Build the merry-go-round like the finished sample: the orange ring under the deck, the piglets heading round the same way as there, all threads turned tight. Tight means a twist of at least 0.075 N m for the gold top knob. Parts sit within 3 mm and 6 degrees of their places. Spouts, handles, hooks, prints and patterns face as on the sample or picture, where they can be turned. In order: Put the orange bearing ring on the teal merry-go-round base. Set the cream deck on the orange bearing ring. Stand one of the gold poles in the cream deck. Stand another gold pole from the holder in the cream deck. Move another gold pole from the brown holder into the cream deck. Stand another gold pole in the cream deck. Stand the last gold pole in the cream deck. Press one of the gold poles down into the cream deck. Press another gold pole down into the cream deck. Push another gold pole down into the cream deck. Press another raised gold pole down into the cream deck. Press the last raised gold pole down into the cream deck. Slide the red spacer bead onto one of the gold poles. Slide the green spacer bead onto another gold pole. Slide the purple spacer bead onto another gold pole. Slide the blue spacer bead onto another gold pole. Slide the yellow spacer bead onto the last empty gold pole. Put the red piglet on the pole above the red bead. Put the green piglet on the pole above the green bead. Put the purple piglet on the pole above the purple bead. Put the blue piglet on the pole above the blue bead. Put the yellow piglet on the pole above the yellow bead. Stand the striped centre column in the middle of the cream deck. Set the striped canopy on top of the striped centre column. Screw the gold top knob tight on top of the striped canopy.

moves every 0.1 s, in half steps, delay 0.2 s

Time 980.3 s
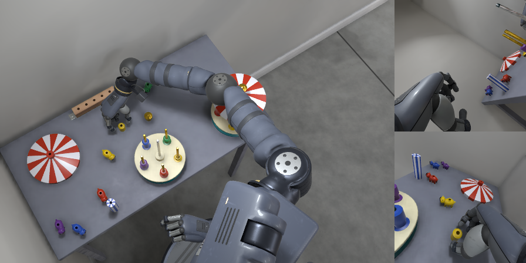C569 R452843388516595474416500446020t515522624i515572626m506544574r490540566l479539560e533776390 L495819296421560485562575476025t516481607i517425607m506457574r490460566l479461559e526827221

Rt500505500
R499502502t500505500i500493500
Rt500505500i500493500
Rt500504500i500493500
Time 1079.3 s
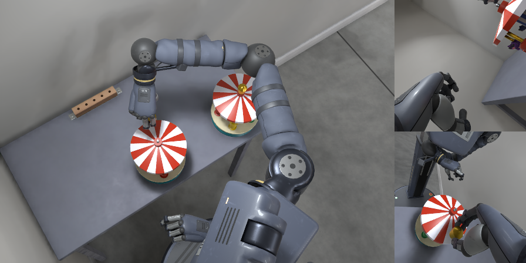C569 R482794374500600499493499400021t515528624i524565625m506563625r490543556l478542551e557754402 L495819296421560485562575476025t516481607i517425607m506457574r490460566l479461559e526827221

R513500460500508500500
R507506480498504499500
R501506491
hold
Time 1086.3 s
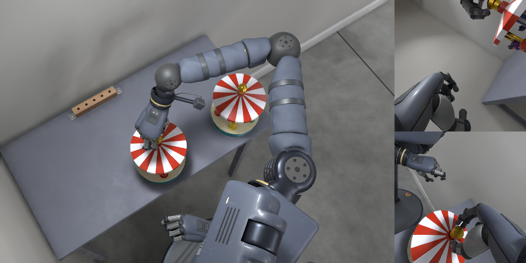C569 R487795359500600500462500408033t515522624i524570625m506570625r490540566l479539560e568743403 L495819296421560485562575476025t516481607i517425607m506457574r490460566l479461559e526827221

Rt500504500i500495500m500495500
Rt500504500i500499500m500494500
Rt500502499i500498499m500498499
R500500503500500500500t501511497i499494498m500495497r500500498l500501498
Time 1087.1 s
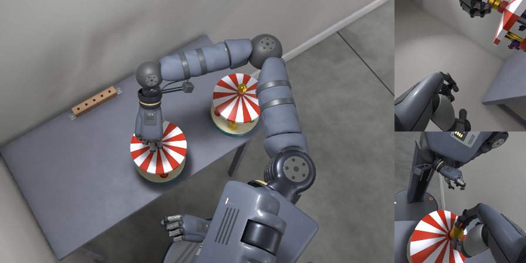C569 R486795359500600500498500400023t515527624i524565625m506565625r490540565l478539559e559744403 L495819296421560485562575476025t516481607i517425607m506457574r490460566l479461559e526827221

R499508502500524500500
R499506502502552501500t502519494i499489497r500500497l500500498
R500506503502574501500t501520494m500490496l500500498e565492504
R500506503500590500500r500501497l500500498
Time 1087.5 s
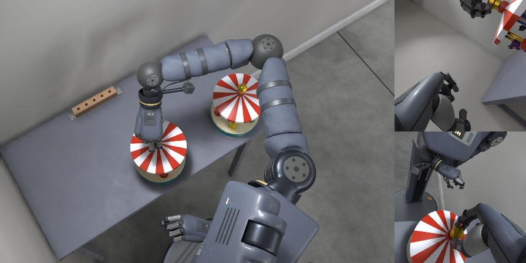C569 R486795359500600500491500400021t516528624i524565625m506563625r490540561l479540555e560744403 L495819296421560485562575476025t516481607i517425607m506457574r490460566l479461559e526827221

R502506501500592500500l500501498e570480498
R502506501500588500500r500501498
R500506500500584500500
R500506500500580500500
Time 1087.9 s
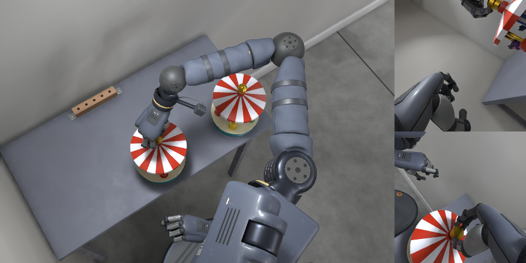C569 R486795359500600501436500423021t516528624i524565625m506563625r490541558l479540553e574741403 L495819296421560485562575476025t516481607i517425607m506457574r490460566l479461559e526827221

R500506500499576502500r499501499l500501499
R500506500499578502500
R501506498500582500500
R500506497500586500500
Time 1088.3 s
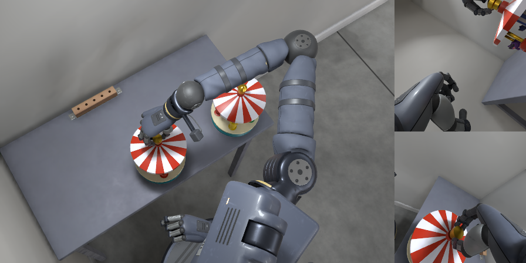C569 R486795359500600500404500472021t515528624i524564625m506563625r490541557l478541552e580738402 L495819296421560485562575476025t516481607i517425607m506457574r490460566l479461559e526827221

R498508499500592500500
R498506499500598500500
R498506499500600500500e386482488
R497506498500600500500
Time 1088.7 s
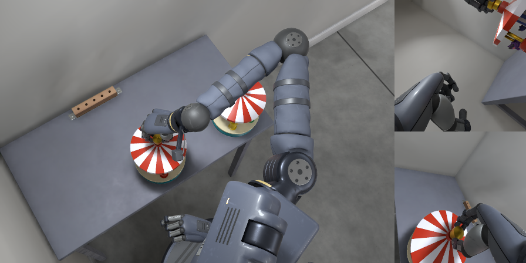C569 R487795359500600500406500535021t515528624i524564625m506563625r490542556l478542551e572736403 L495819296421560485562575476025t516481607i517425607m506457574r490460566l479461559e526827221

R497506498501600498500e380484469
R497508498501600498500e389460456
R497508498501598498500e405428443
R497506498501594498500e424416437
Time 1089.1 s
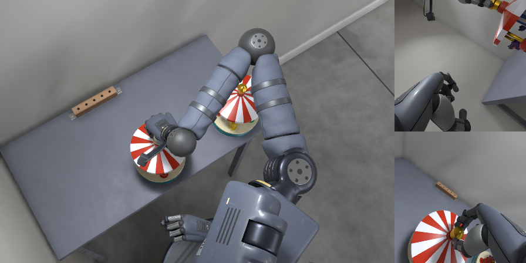C569 R487795359499600499446500584021t514528624i524564625m506563625r490542556l478542551e548733399 L495819296421560485562575476025t516481607i517425607m506457574r490460566l479461559e526827221

R496506499501584498500t505521494i498490497r500501499e441434441
R496506499500562500500e461460458
R497506500500530500500
R497506500
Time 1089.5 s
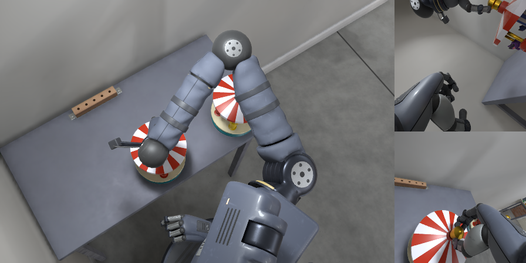C569 R487795359500600500520500598021t513528624i524564625m506564625r490542556l478542551e532717387 L495819296421560485562575476025t516481607i517425607m506457574r490460566l479461559e526827221

hold
hold
R497502500t503511497i499494498m500494498
R497498500t500501500i500499500m500499500
R497498500t500499500i500501500m500501500
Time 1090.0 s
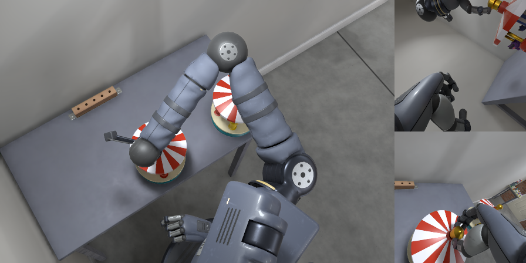C569 R487795359500600500533500595021t514528624i524564625m506564625r490543556l478542551e530715384 L495819296421560485562575476025t516481607i517425607m506457574r490460566l479461559e526827221

R497498500500496500500t500498500i500503500m500503500
R500500500500472500500t500497500i500504500m500504500
R500500500500444500500t501493500i500508500m500508500r500499502l500499501
R500500500500422500500m500508500r500499504l500498504e547492523
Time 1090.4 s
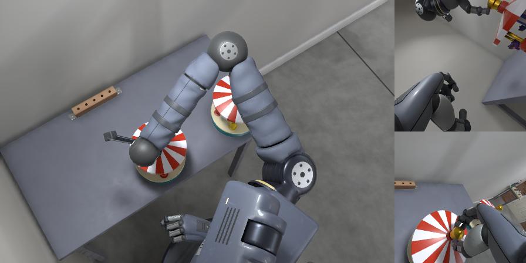C569 R486795359500600500529500596026t514525624i524566625m506567625r490543556l478542551e530715385 L495819296421560485562575476025t516481607i517425607m506457574r490460566l479461559e526827221

R502500501500408500500t501496500m500505500r500497504l501497504
R503500500500402500500r500499506l501499505e582500536
R501500498499402502500i499501500r500499503
R500500500500402500500r500500502l500500503e607520539
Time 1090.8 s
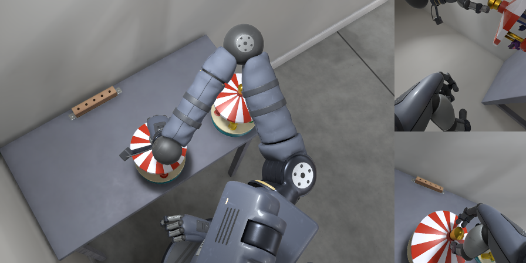C569 R486795359500600500469500595039t515519624i524574625m506574625r490540560l478539554e540714389 L495819296421560485562575476025t516481607i517425607m506457574r490460566l479461559e526827221

R502500501500402500500r500500502l500499502
R502498501500404500500l500500502e608530524
R500500500500408500500r500500502
R500500500499418502500r500500502l501500501e565512502
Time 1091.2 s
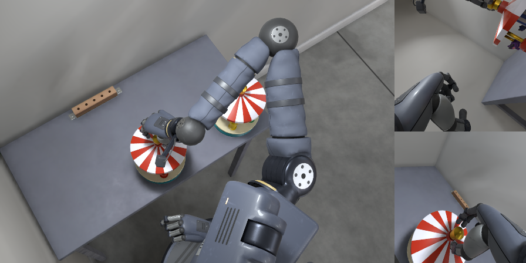C569 R487795359501600500413500550040t515519624i523574625m506574625r490540563l478539558e562718397 L495819296421560485562575476025t516481607i517425607m506457574r490460566l479461559e526827221

R499500502497428500500r500500502
R499500502498434499500
R497500500500438500500e517520507
R497498500499438502500e510548514
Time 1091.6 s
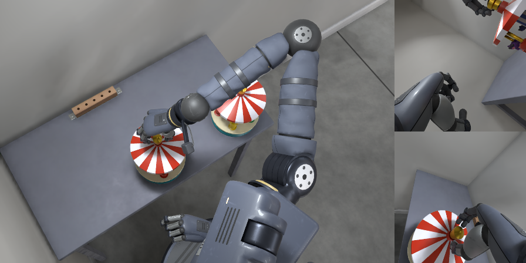C569 R487795359500600500400500499040t515519624i523574625m506574625r490540565l479539559e577721398 L495819296421560485562575476025t516481607i517425607m506457574r490460566l479461559e526827221

R499500502500438500500e503568520
R502502501500430500500e493576520
R502502501500420500500e472566515
R500500500500412500500t500504500i500495500m500495500
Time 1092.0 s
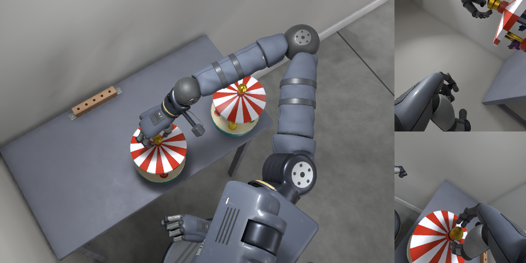C569 R486795359500600500414500449040t515519624i523574625m506574625r490540566l479539559e579730401 L495819296421560485562575476025t516481607i517425607m506457574r490460566l479461559e526827221

R500500497500406500500
R500500497500408500500t500504500i500495500m500495500
R498500499500418500500t500504500i500495500m500495500e427506495
R498500499500440500500i500495500m500495500
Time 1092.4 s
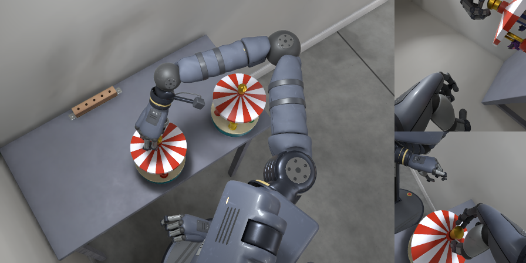C569 R487795359500600500455500411034t515522624i523571625m506571625r490540566l479539559e570740403 L495819296421560485562575476025t516481607i517425607m506457574r490460566l479461559e526827221

R500500500500470500500t500503500i500495500m500495500
R500502500t500503500i500495500m500495500
R500506503t500499500i500500499m500497500
R500508503500514500500t500507498i500496498m500497498r500500499
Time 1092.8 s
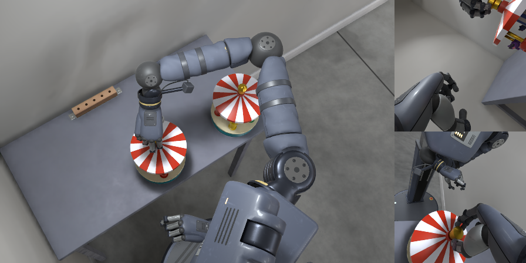C569 R486795359500600500498500400025t515525624i523566626m506565626r490540566l479539559e559742402 L494819296421560485562575476025t516481607i517425607m506457574r490460566l479461559e526827221

R499508504500542500500t501516496i499492498m500493497r500500497l500500498
R500504503502568501500t502523493i498488497m500490495l501500497
R500502503502586501500t502521494r500500497e572482502
R502504501500592500500m500489496r500500497l501501497
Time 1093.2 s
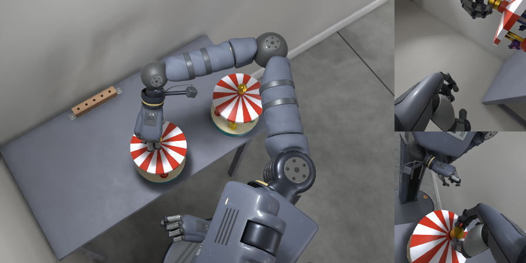C569 R486796359500600500478500402022t515527624i524565625m506564625r490540564l479539558e562742403 L494819296421560485562575476025t516481607i517425607m506457574r490460566l479461559e526827221

R502504501500590500500i498488496e562470495
R502502501500584500500r500500497l500500498
R500502500500578500500r500500497l500500498
R500504500499574502500
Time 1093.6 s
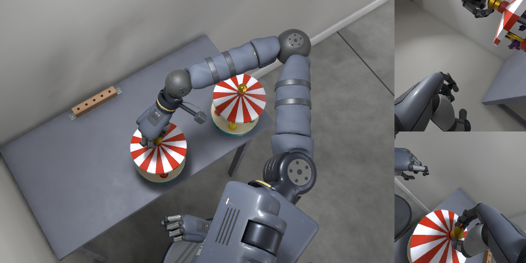C569 R486796359500600500424501435021t515528624i523565625m507563625r490540561l479540555e576737403 L495819296421560485562575476025t516481607i517425607m506457574r490460566l479461559e526827221

R503504500499572502500t502521493i499489497m499490496r500501497l500501498
R501504498500576500500e492498501
R501504498501580498500
R501504498500586500500r500501499l500501499
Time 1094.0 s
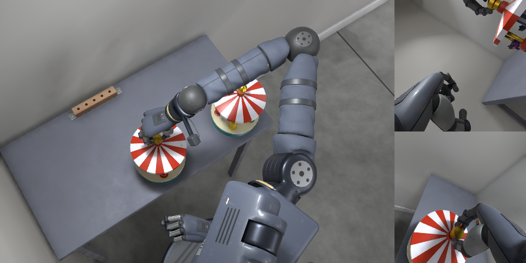C569 R486796359500600500401500485021t515528624i524564625m506563625r490540558l479540553e580733401 L495819296421560485562575476025t516481607i517425607m506457574r490460566l479461559e526827221

R500504497500592500500
R500502497500598500500e395476490
R498504496501600498500r499501499l500501499
R498504496501600498500
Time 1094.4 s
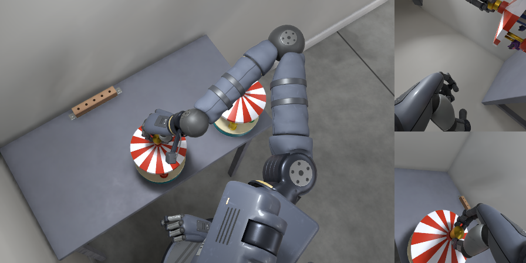C569 R487796359500600499412500548021t515528624i524564625m506563625r490541557l478541552e570732402 L495819296421560485562575476025t516481607i517425607m506457574r490460566l479461559e526827221

R498502496500598500500e388490468
R498502496501598498500e398474458
R498504496501598498500e408442440
R497502498501590498500e429436441
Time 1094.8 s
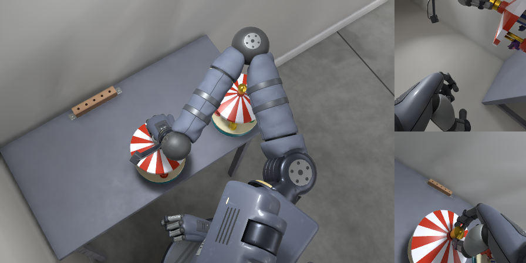C569 R487796359499600499467501594021t514527624i524564625m506563625r490542556l478542551e546728397 L495819296421560485562575476025t516481607i517425607m506457574r490460566l479461559e526827221

R497502498500578500500e450452450
R497502498500552500500t505521494r500501500
R498502499500522500500
hold
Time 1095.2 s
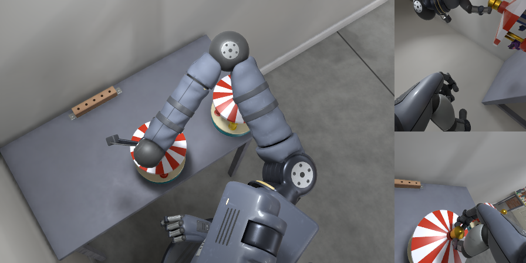C569 R487796359500600500523500597021t514528624i524564625m506563625r490542556l478542551e531717386 L495819296421560485562575476025t516481607i517425607m506457574r490460566l479461559e526827221

hold
R496498499t503514496i498492498m500493497
R496496499t500503499i500498499m500498499
R497496500t500499500i500501500m500501500
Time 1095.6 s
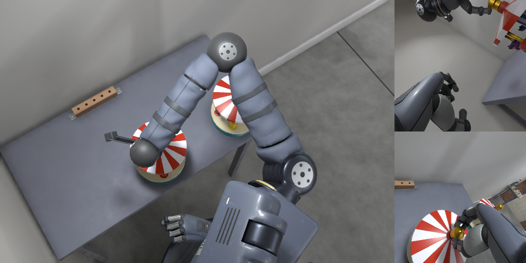C569 R487796359500600501532499595021t515528624i524564625m506563625r490543556l478542551e530716385 L495819296421560485562575476025t516481607i517425607m506457574r490460566l479461559e526827221

R498496499500496500500t500498500i500502500m500502500
R498496499500472500500t500497500i500503500m500503500
R500498500500444500500t500495500i500506500m500506500r500499501l500500501e531488512
R502500501500422500500t500494500i500508500m500510500r500497503l500498504
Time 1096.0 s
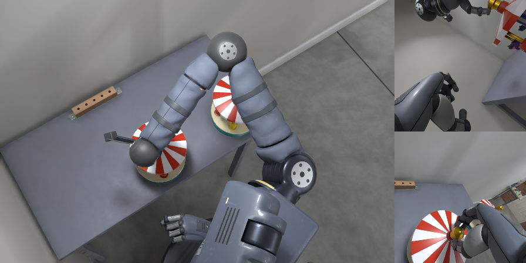C569 R486795359500600500531499595025t514525624i524565625m506565625r490543556l478542551e530716385 L495819296421560485562575476025t516481607i517425607m506457574r490460566l479461559e526827221

R503500500498408499500m500508500r500498506l501497504
R501500498498402499500m501504500r500500505l501499503e583502539
R500500500499402502500r500500503l501498503
R500500500499402502500r500500502l501499503e605518535
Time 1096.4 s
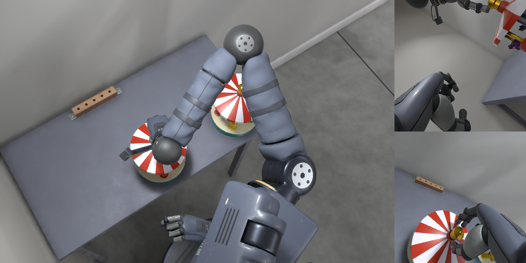C569 R486795359501600500469500595040t514520624i524574625m506575625r490540560l478540554e540715390 L495819296421560485562575476025t516481607i517425607m506457574r490460566l479461559e526827221

R503500500500402500500r500500502
R503500500500404500500r500500502
R502500501499408502500r500500502l500500502e596526513
R499500502499416502500r500500502e568506501
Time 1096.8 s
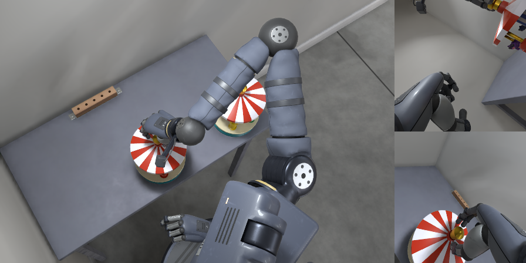C569 R487795359501600500413501550040t514519624i524574625m507575625r490541563l479539557e562718397 L495819296421560485562575476025t516481607i517425607m506457574r490460566l479461559e526827221

R497500500500426500500r500500502
R498500499500432500500
R499498502499436502500e519516504
R499498502499436502500e508548513
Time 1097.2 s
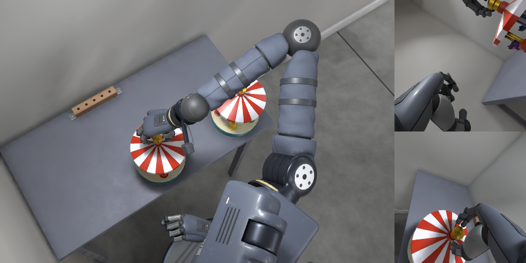C569 R487795358501600501400501492040t514519624i524574625m507575625r490541566l479539559e576721398 L495819296421560485562575476025t516481607i517425607m506457574r490460566l479461559e526827221

R499500502500434500500e501568520
R502502501500428500500e489578519
R500502500500420500500i500499500m500499500e470572515
R500502500500410500500t501504501i500495500m500495500
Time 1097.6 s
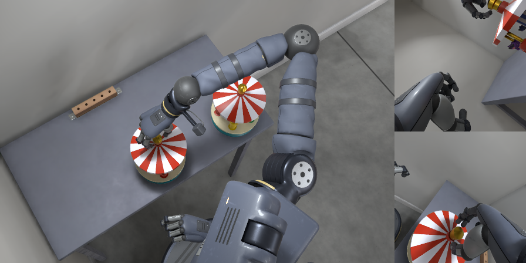C569 R486795359500600500412500452040t514519624i524574625m507575625r490541566l479539559e578730401 L495819296421560485562575476025t516481607i517425607m506457574r490460566l479461559e526827221

R498500499500404500500
R498498499500410500500t501504500i500495500m500495500
R500500497500422500500t500505500i500495500m500495500e430504495
R501500498500446500500t500505500i500495500m500495500
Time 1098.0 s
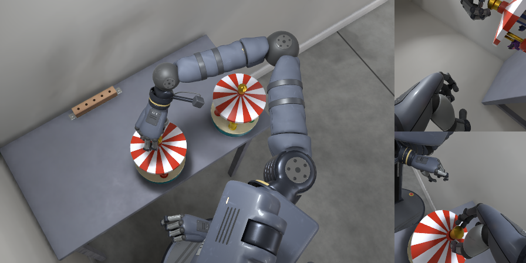C569 R486795359500600500467500406033t515522625i524570625m507571625r490541566l479539559e569741403 L495819296421560485562575476025t516481607i517425607m506457574r490460566l479461559e526827221

R500500500500476500500i500495500m500495500
R500502500t500505500i500495500m500495500
R499506502t500500499i499499500m500497500
R499508502500518500500t500510497i499496498m499496498r500500499
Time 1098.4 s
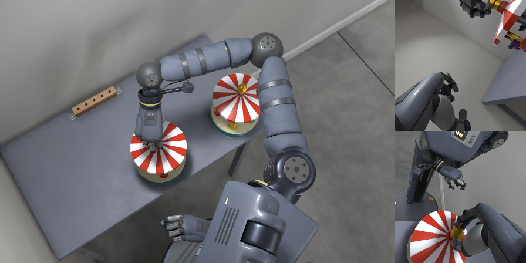C569 R486795359500600499498499400024t515526625i524565626m507565626r490541566l479539559e559742403 L495819296421560485562575476025t516481607i517425607m506457574r490460566l479461559e526827221

R500508503500546500500t501519494i498492497m499493496r500500497l501501498
R500506503503572500500t502525492i498488496m499490495
R500504503503588500500t502523493r500500497l501501497e572484502
R500502500500592500500r500500497
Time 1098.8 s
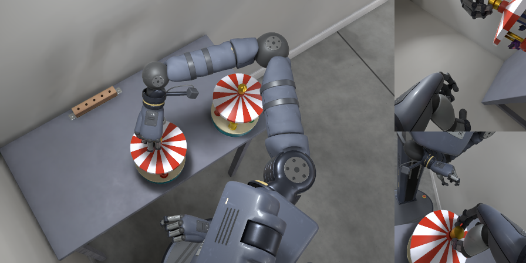C569 R486796359500600500476500403021t515528624i524565625m506564625r490541564l479539558e563743403 L495819296421560485562575476025t516481607i517425607m506457574r490460566l479461559e526827221

R500502500499590502500l500500498e562470495
R500504500499584502500r500500497l500500498
R500502500499578502500
R500502500500572500500t502522493r500501497l500501498
